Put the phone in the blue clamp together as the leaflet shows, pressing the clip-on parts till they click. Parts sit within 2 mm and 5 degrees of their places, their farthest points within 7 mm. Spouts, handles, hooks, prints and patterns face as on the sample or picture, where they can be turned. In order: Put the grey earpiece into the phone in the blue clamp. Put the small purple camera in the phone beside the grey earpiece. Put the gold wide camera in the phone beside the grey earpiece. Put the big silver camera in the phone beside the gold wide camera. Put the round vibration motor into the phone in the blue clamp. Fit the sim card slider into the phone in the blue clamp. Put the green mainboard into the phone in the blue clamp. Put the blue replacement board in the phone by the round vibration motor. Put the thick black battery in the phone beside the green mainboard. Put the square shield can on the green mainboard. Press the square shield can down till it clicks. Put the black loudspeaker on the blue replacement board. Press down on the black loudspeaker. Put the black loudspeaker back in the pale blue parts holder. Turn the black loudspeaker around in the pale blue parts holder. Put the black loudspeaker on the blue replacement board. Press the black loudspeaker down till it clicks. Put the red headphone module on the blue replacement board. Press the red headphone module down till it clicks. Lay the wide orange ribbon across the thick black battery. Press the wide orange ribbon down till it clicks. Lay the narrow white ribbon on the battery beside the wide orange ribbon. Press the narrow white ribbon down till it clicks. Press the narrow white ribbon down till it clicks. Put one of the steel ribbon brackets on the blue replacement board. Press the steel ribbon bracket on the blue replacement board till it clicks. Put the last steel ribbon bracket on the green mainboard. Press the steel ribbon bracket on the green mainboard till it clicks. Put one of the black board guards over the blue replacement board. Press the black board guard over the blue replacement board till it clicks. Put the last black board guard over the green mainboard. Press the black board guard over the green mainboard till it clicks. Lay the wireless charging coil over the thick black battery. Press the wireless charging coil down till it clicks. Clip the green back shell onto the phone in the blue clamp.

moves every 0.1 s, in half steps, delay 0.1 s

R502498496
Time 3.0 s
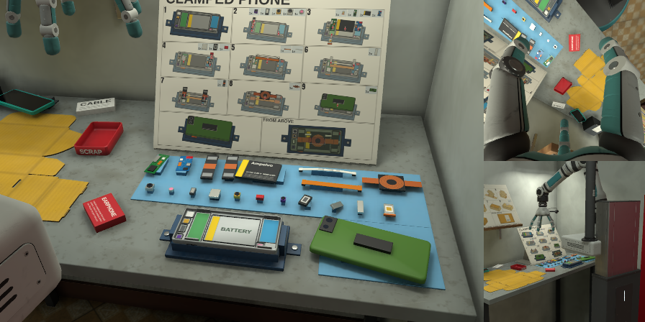C535 R441545406500600500409500542158t500410647i585472647m553573647r447573647l415472647e430433317

R501504498
R501516498e500518500
R501534498e500536500
R500546496e500544500
